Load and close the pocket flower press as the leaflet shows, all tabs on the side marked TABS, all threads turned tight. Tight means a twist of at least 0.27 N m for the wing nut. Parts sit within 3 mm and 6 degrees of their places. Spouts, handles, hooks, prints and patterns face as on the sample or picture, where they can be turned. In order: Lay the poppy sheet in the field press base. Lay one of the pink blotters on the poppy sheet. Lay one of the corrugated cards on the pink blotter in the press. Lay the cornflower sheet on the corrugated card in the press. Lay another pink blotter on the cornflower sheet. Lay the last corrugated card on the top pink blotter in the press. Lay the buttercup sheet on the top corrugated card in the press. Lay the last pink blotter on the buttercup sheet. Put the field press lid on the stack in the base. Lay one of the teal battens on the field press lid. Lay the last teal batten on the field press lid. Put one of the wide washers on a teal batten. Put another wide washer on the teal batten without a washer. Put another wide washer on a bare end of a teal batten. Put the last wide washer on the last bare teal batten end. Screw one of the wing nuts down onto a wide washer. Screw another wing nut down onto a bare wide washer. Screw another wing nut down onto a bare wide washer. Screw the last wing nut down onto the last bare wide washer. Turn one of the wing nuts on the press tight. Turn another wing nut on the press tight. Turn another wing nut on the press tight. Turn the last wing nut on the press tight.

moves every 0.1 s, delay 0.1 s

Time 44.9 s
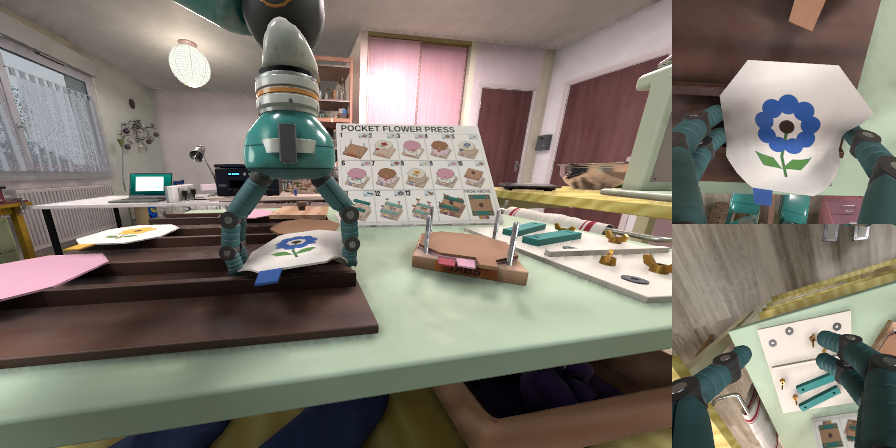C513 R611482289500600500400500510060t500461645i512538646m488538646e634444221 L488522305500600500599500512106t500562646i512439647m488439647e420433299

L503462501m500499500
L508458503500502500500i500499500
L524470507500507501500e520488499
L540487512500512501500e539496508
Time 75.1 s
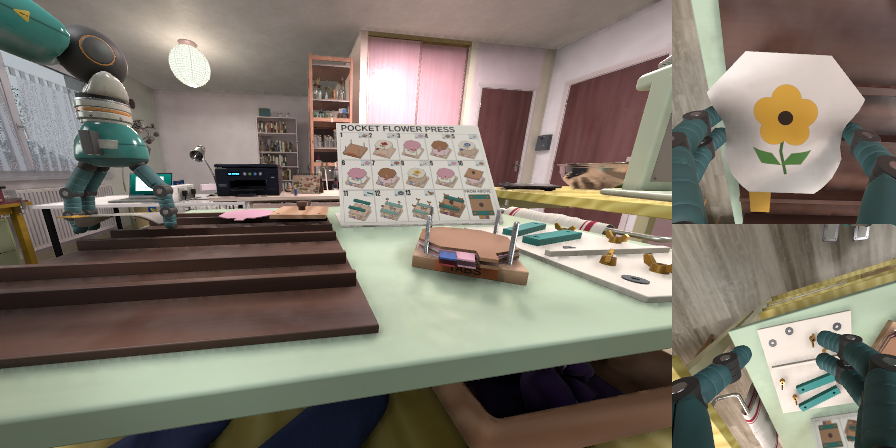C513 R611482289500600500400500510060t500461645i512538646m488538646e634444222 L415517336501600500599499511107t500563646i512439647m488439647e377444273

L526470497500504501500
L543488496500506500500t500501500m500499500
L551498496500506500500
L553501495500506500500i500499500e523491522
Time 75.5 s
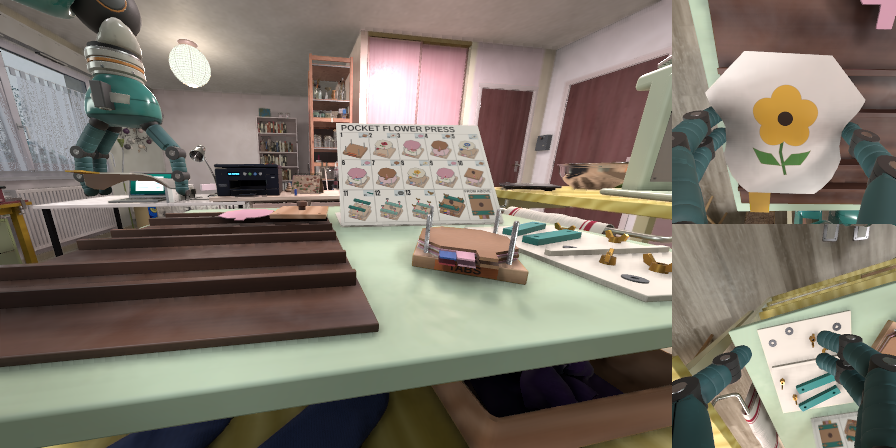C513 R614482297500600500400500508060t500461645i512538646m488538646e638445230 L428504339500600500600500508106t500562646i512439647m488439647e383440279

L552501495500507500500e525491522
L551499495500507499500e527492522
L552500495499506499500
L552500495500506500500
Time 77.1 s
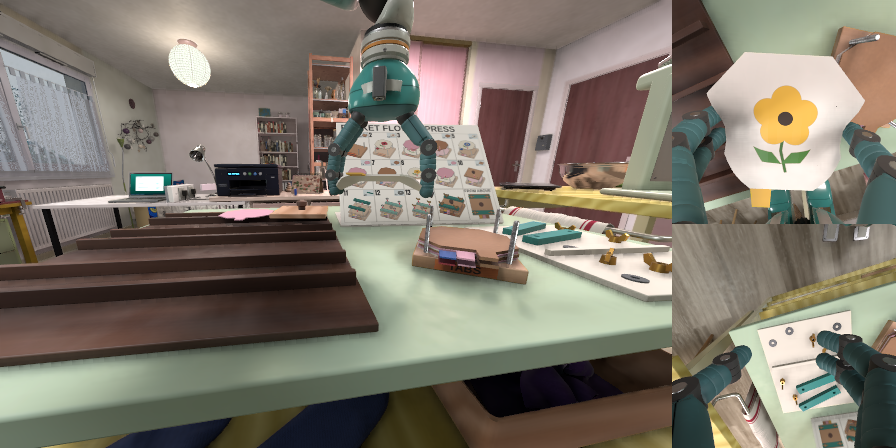C513 R614482297500600500400500508060t500461645i512538646m488538646e638445230 L520504330500600499595500469108t500563646i512438647m488439647e449435307

L551501495501506500500
L548502495501506500500
L535508496500505499500
L519513498
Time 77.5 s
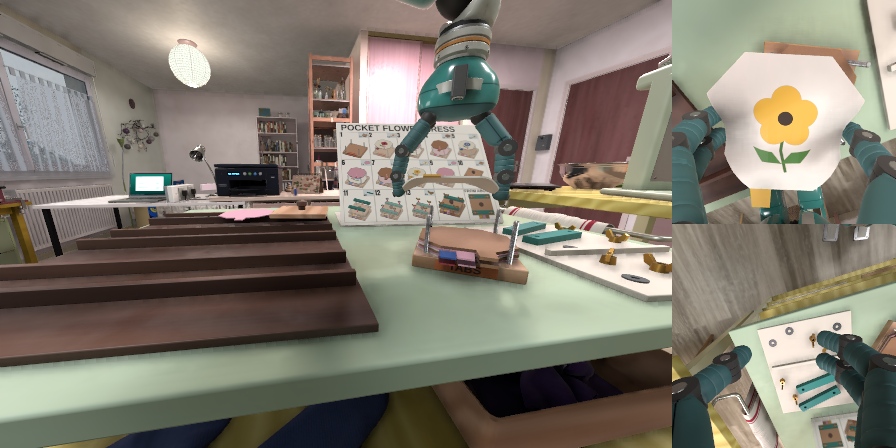C513 R614482297500600500400500508060t500461645i512538646m488538646e638445230 L542505328500600499592500460108t500563646i512438647m488439647e471440305

L508509500501501500500
hold
hold
hold
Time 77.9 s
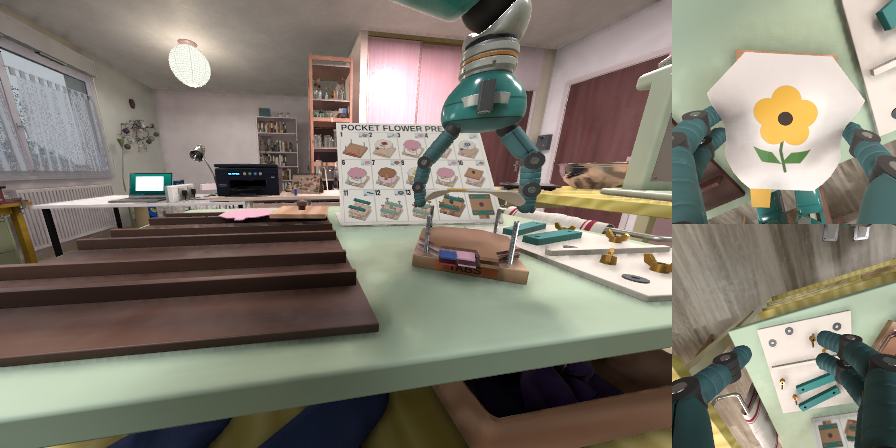C513 R614482297500600500400500508060t500461645i512538646m488538646e638445230 L547508328500600500591500458108t500563646i512438647m488439647e477444303

L499506500
L499513500
L500515500
L500514500
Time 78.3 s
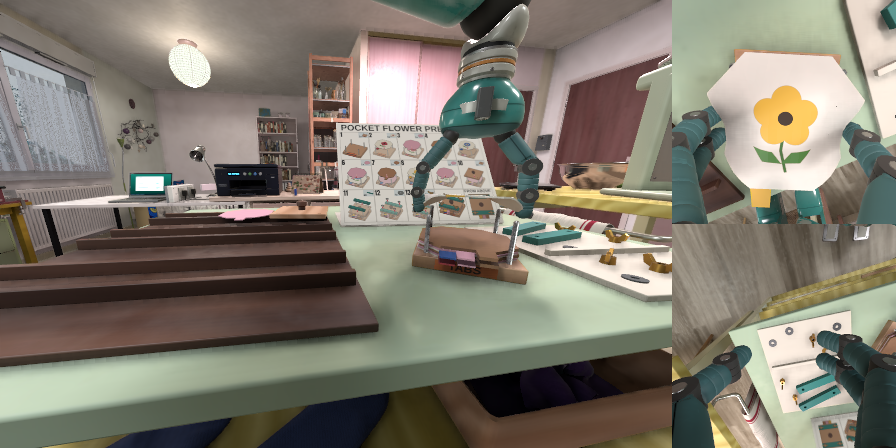C513 R614482297500600500400500508060t500461645i512538646m488538646e638445230 L547511328500600500591500458108t500563646i512438647m488439647e476445304

L500516500
L500517500
L500511500
L500503500
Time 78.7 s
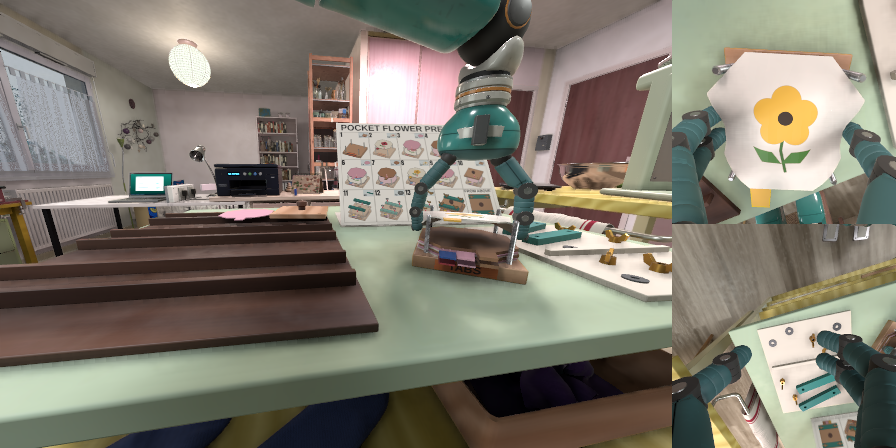C513 R614482297500600500400500508060t500461645i512538646m488538646e638445230 L547518328500600500591500458108t500563646i512438647m488439647e477449305

hold
L500500500
hold
Lt500502500i500498500m500498500
Lt500505500i500495500m500494500
Lt500507499i500493499m500492499
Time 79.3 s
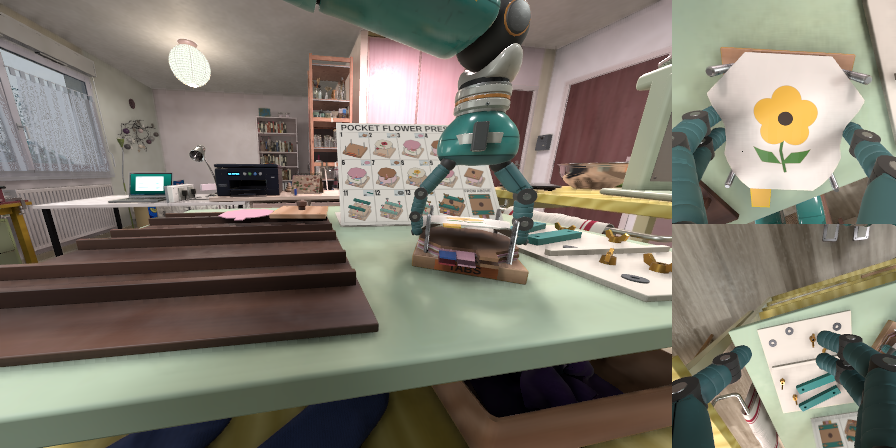C513 R614482297500600500400500508060t500461645i512538646m488538646e638445230 L547519328500600500591500458109t500564646i512438647m488438647e476449305

Li500494499
Lm500497500
hold
Lt500501500
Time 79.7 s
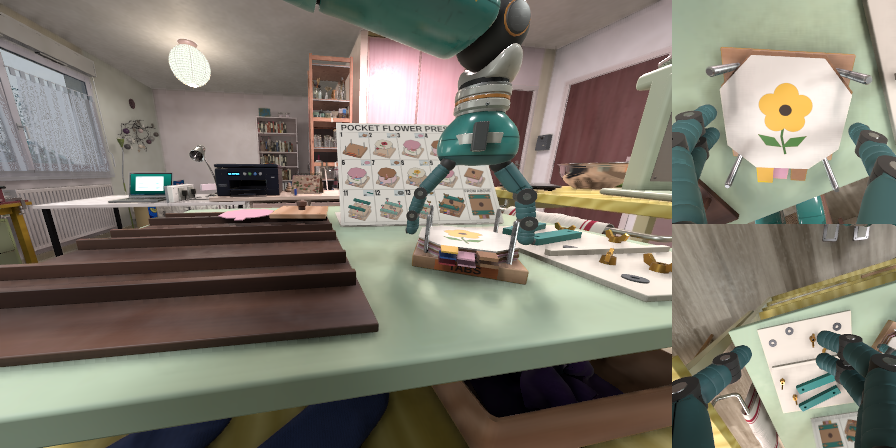C513 R614482297500600500400500508060t500461645i512538646m488538646e638445230 L547519328500600500591500458123t500571645i512430647m488430646e476449305

hold
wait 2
L500487500
L498473501e496483496
L488468507500498499500e488480500
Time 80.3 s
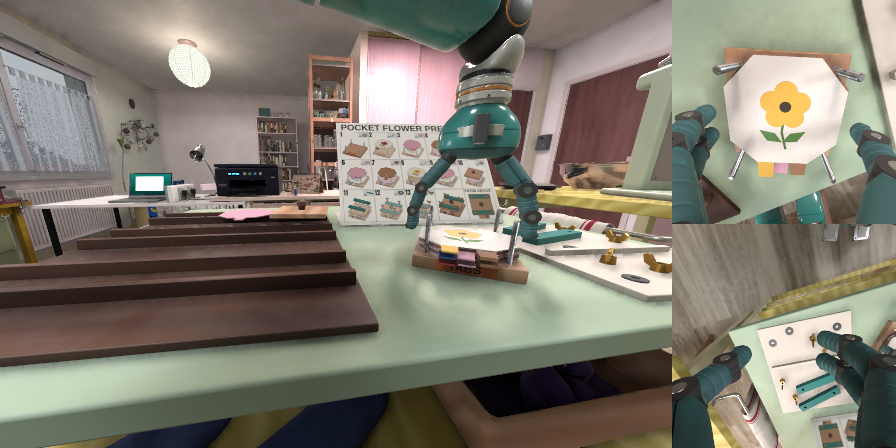C513 R614482297500600500400500508060t500461645i512538646m488538646e638445229 L547515328500600500591500458124t500571645i512430646m488430647e476448305

L476472514500496500500e478482503
L465483521500494500500
L458495525500493500500
L454501527500493500500
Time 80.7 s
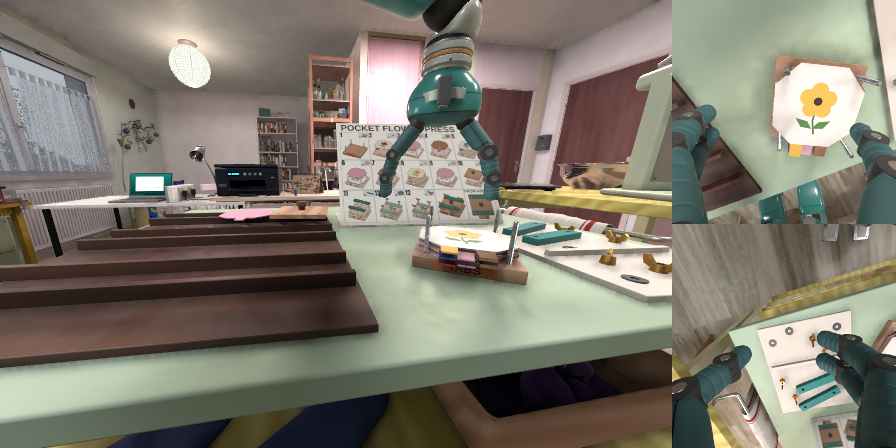C513 R611481289500600500400500510060t500461645i512538646m488538646e634444222 L533505329501600500593500462124t500571645i512430646m488430647e465440301

L454501527501493500500
L454500526501492500500
L455500526501492500500
L455500527500493500500
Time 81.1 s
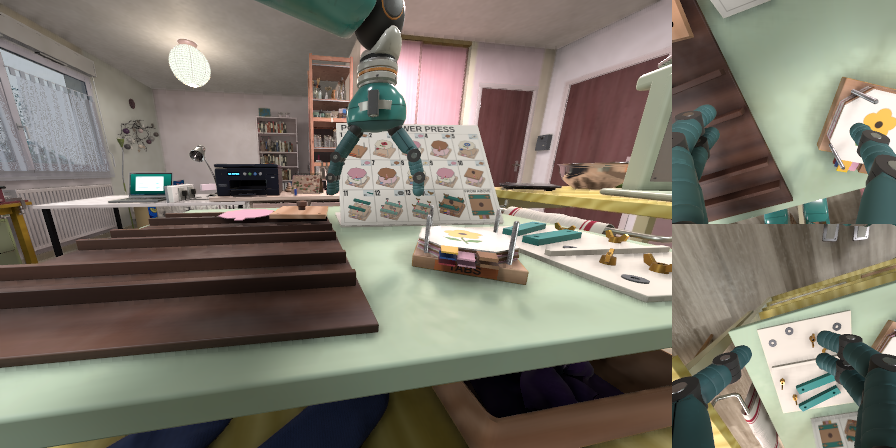C513 R611481289500600500400500510060t500461645i512538646m488538646e634444222 L513505341501600502596499474124t500571645i512430646m488430647e448440305

L455501527500493500500e473500500
L454500527501492500500
L455499527501492500500
L454500527501493501500
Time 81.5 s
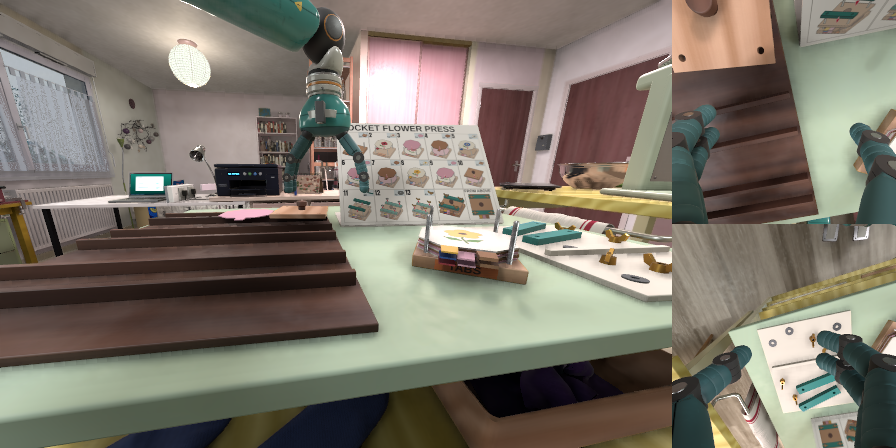C513 R614482296500600500400500508060t500461645i512538646m488538646e638445229 L494505358501600502599499487124t500571645i512430646m488430647e437440309

L454501527501493501500
L455500527501492500500
L455500527501492500500
L455500526501493501500
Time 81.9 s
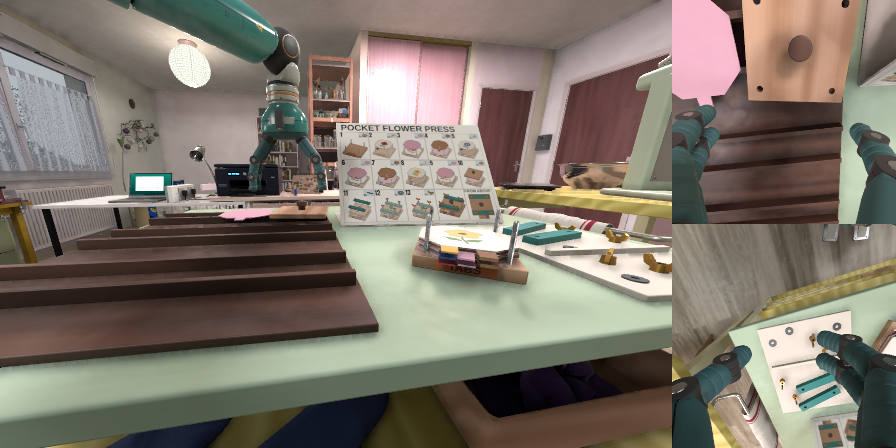C513 R614482297500600500400500508060t500461645i512538646m488538646e638445229 L474505370501600504600499498124t500571645i512430646m488430647e429443309

L455500526501493501500
L455501527501493500500
L458503525501493500500
L470509518501495500500
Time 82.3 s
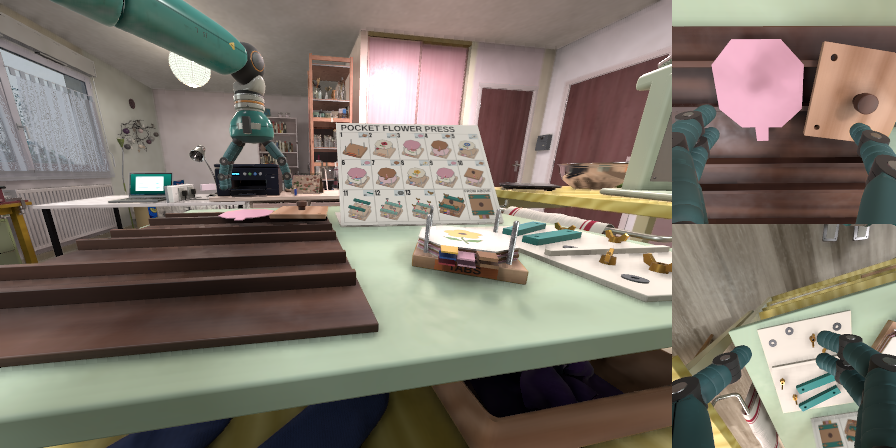C513 R614482297500600500400500508060t500461645i512538646m488538646e638445229 L454506382500600505600499509124t500571645i512430646m488430647e426447309

L483512511500497501500
L493509505
L498503501
L500500500501500500500
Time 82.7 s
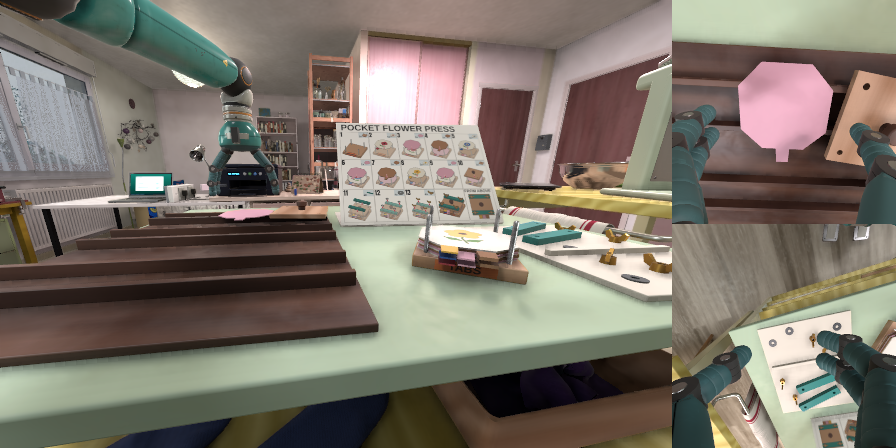C513 R614482297500600500400500508060t500461645i512538646m488538646e638445229 L447510386500600505599500513124t500571645i512430646m488430647e428452311

hold
L500500500
L499501500
L497508500
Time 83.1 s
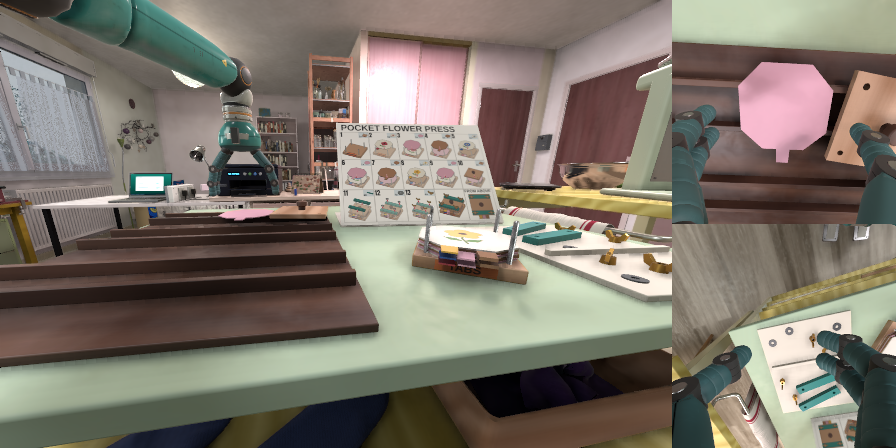C513 R614482297500600500400500508060t500461645i512538646m488538646e638445230 L447510386500600505599500513124t500571645i512430646m488430647e427452311

L495516500
L494519500
L495517500
L497514500
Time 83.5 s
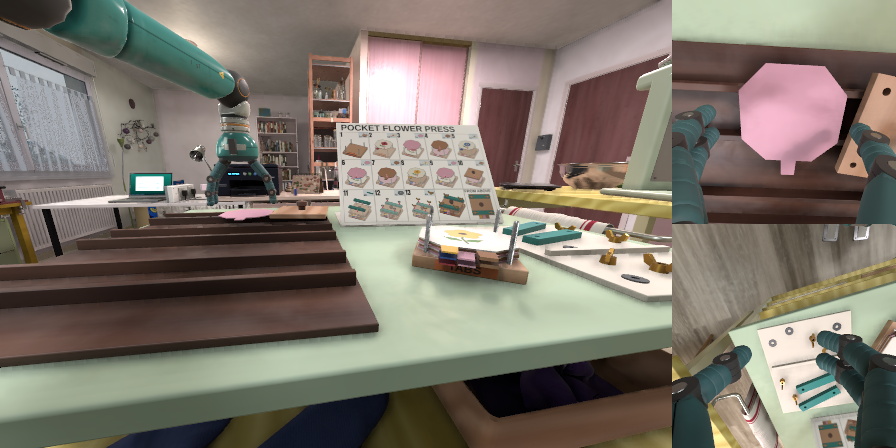C513 R614482297500600500400500508060t500461645i512538646m488538646e638445230 L445516386500600505599500513124t500571645i512430646m488430647e426454311

L500511500
L501507501
L503502501
L507499501
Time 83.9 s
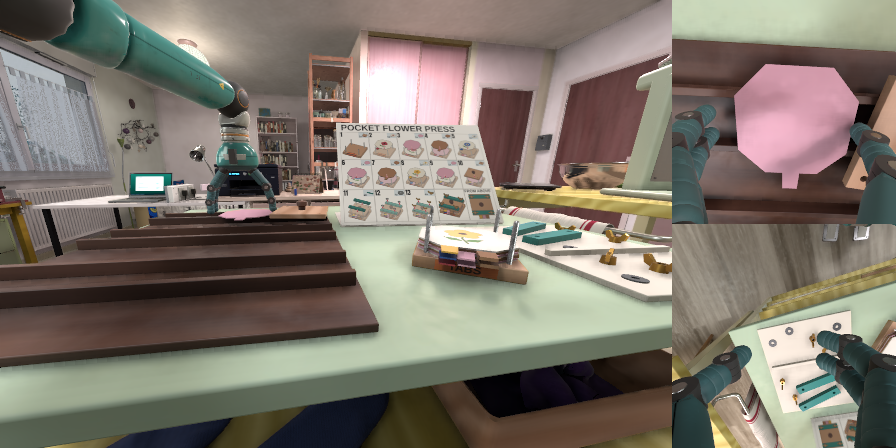C513 R614482297500600500400500508060t500461645i512538646m488538646e638445230 L445520386500600505599500513124t500571645i512430646m488430647e425457311

L509499501
L508500501
hold
L500502500
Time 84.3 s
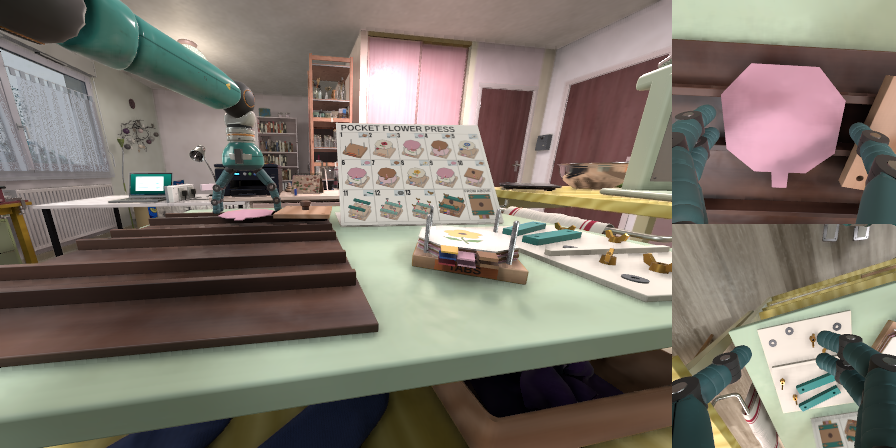C513 R614482297500600500400500508060t500461645i512538646m488538646e638445230 L448520387500600505599500513124t500571645i512430646m488430647e427457312

L497504499
L497506499
L499507500
hold
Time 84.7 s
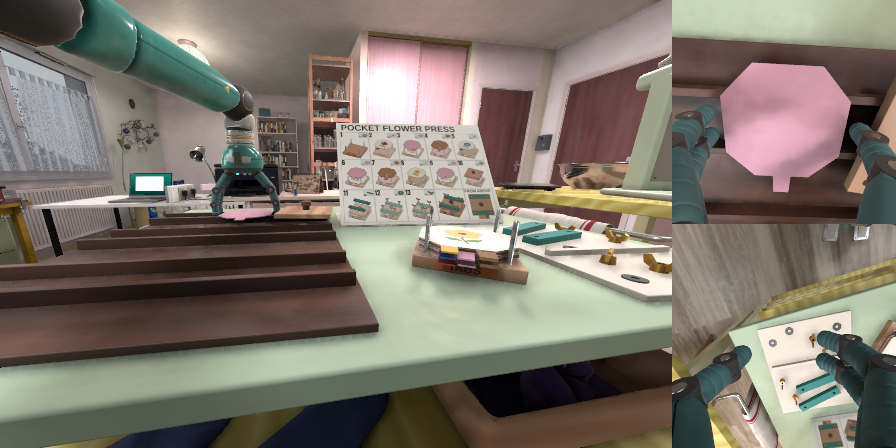C513 R614482297500600500400500508060t500461645i512538646m488538646e638445230 L447522387500600505599500513124t500571645i512430646m488430647e427458312

hold
L500500500
hold
Lt500495500i500505500m500504500
Lt500494500m500505500
Li500505500
Lt500497500i500503500m500504500
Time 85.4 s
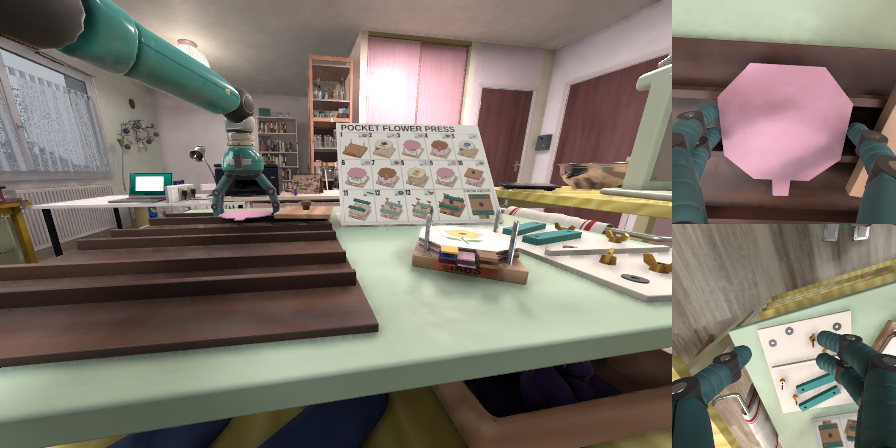C513 R614482297500600500400500508060t500461645i512538646m488538646e638445230 L447523387500600505599500513116t500567645i512434647m488434647e427458312

Lt500500501m500501501
Lt500500501i500502501
Lt500498501i500503501m500502500
hold
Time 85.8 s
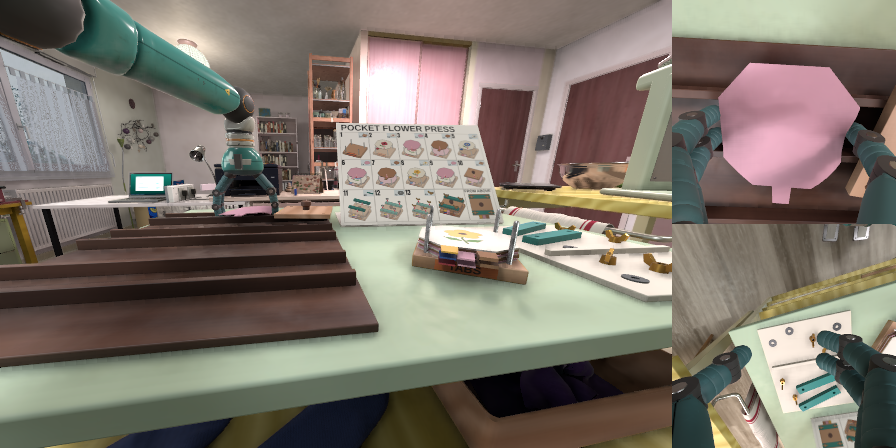C513 R614482297500600500400500508060t500461645i512538646m488538646e638445230 L447523387500600505599500513114t500566646i512436647m488435647e427458312

hold
hold
Lt500498500i500502500m500501500
L500498500
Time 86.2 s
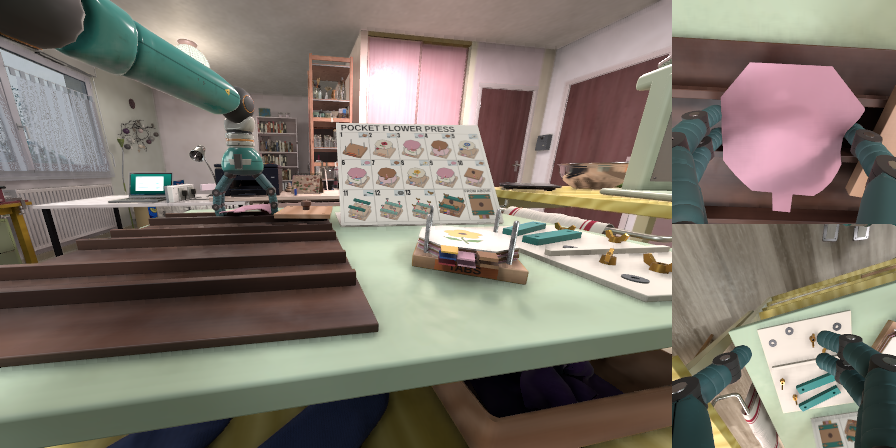C513 R614482297500600500400500508060t500461645i512538646m488538646e638445230 L447523387500600505599500513110t500565646i512438647m488438647e427458312

L500486500i500502500
L501471500t500498500i500502500m500501500e504482498
L505459497500501500500i500502500
L513457493500502500500m500501500
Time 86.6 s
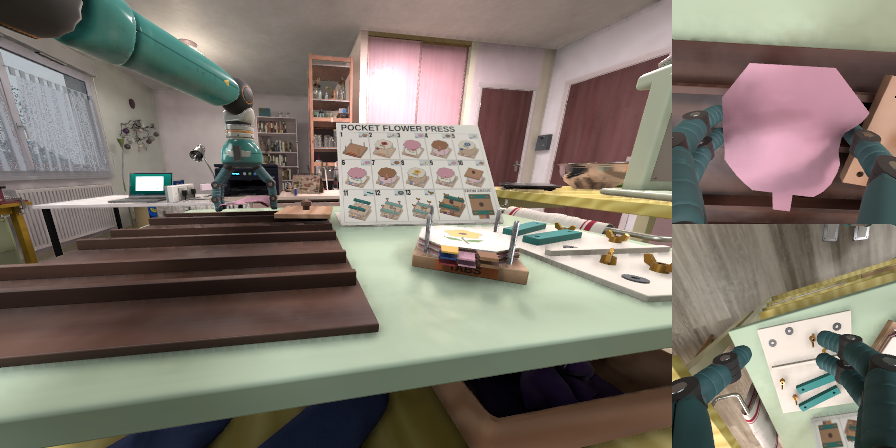C513 R614482297500600500400500508060t500461645i512538646m488538646e638445229 L447516387500600505599500513107t500563646i512439647m488438647e427455311

L527472484500504500500m500501500
L541490477499507500500
L547499473499508500500
L548500473500508500500
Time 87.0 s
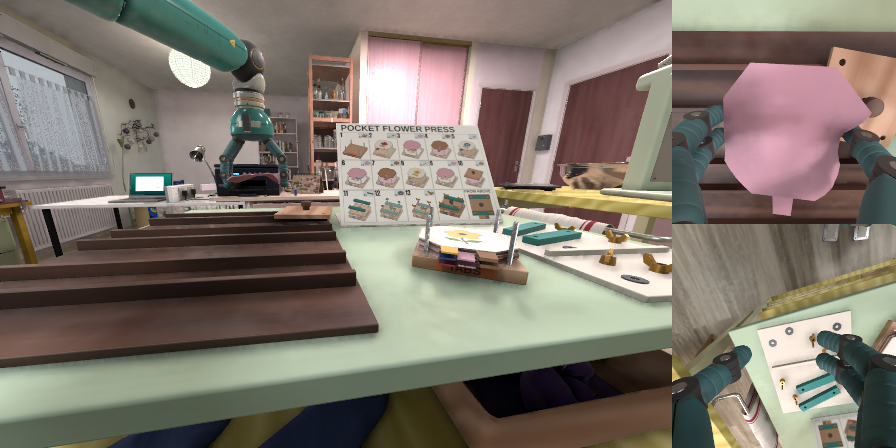C513 R611481289500600500400500510060t500461645i512538646m488538646e634444222 L458504376500600505600500505105t500562646i512440647m488439647e425445305

L547500473500508499500
L547500473500507499500
L547500472500507500500
L548500472500508500500e520492500
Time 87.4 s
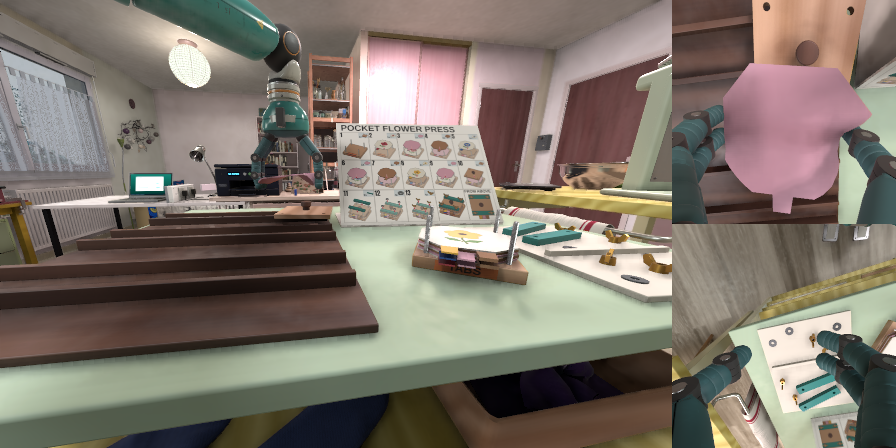C513 R611481289500600500400500510060t500461645i512538646m488538646e634444222 L478504363501600506600500493105t500562646i512440647m488440647e427442305

L548500473499508499500t500500499e523493500
L547500473499508499500
L548499473500508500500
L547500473500508500500
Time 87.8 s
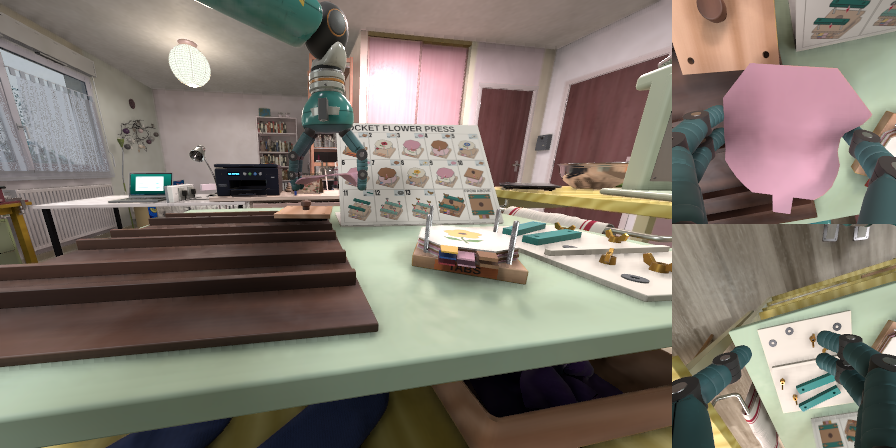C513 R614482297500600500400500508060t500461645i512538646m488538646e638445230 L501504356501600505599499483105t500562645i512440647m488440647e439439309

L547500473500507499500
L547500473500507499500
L547500473500508500500
L548500473500508500500
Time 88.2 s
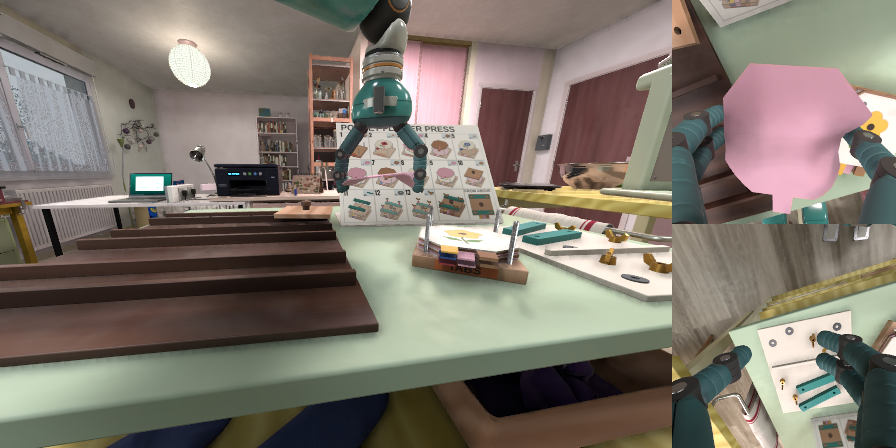C513 R614482297500600500400500508060t500461645i512538646m488538646e638445230 L522504344502600505596499472106t500563645i512440647m488440647e453439308

L547500473500508500500e540500490
L544502475500507499500
L533507481500505499500
L520513489500503500500
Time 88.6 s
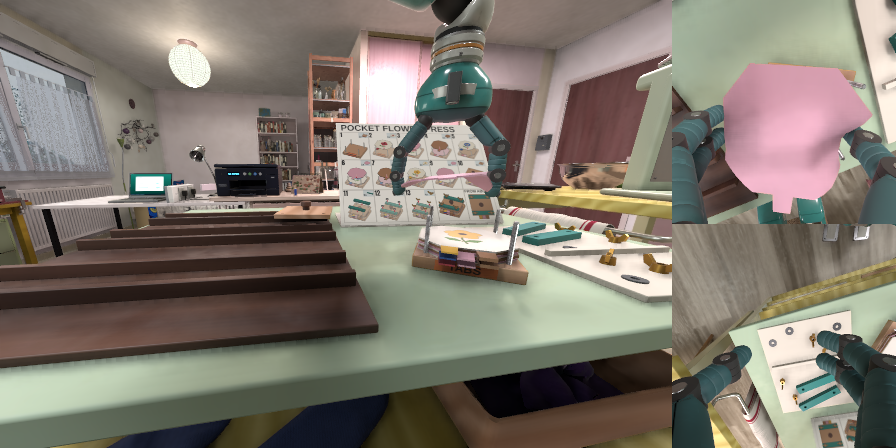C513 R611481289500600500400500510060t500461645i512538646m488538646e634444222 L541504326503600505591500459106t500563645i512440647m488440647e468439300

L509510496
hold
hold
hold
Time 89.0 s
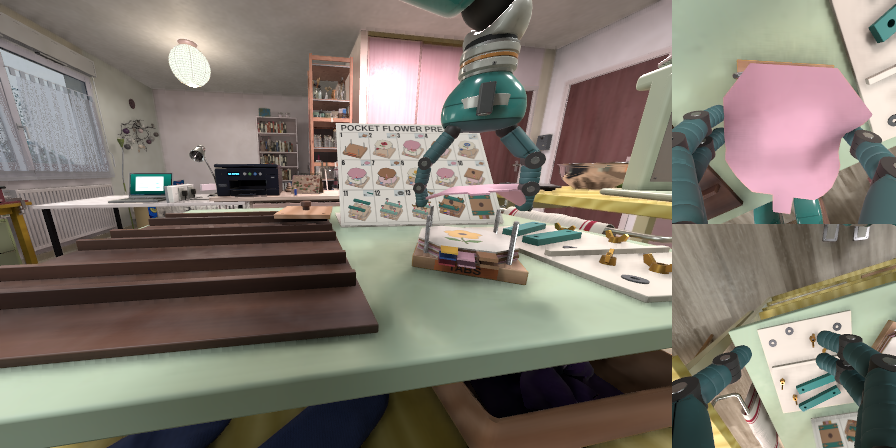C513 R611482289500600500400500510060t500461645i512538646m488538646e634444222 L546508323503600505590500456106t500563645i512440647m488440647e473442299

L498506500
L497512500500501500500
L498514500
L500514500
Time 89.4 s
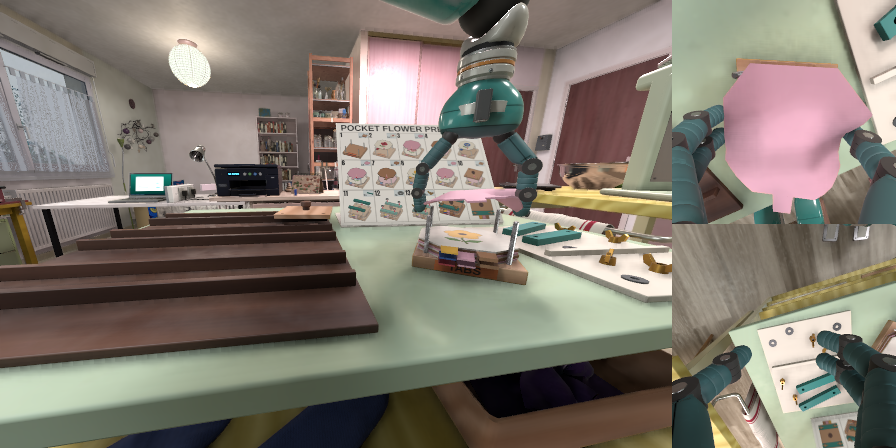C513 R611482289500600500400500510060t500461645i512538646m488538646e634444222 L546511323503600505590500456106t500563645i512440647m488440647e472443299

L500516500
L500516500
L500510500
hold
